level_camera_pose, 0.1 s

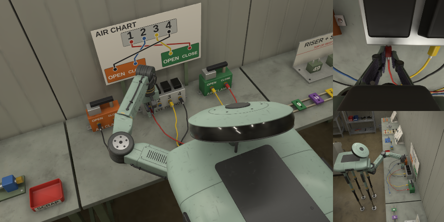R -155 1096 1019, -1 100 1, 93 0 36, 14. Base. Camera 1996, -5 73 68, 100 7 0
R461774505499600501593500536014 B500500500

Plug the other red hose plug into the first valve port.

R461774507499600502593500536000
